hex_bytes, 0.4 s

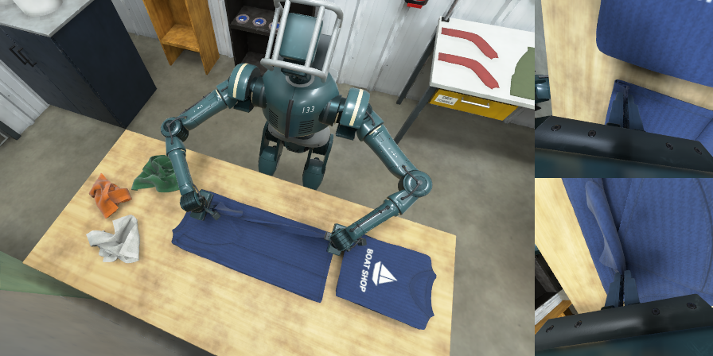R -278 1064 419, 8 96 26, -33 27 -90, 4. L 245 1090 285, 9 96 25, -34 27 -90, 5. Base. Camera 1936, -2 88 47, 100 3 0

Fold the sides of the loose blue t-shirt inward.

7F19738DB8C67F0807F0F8018998528E17FB802F08800800800
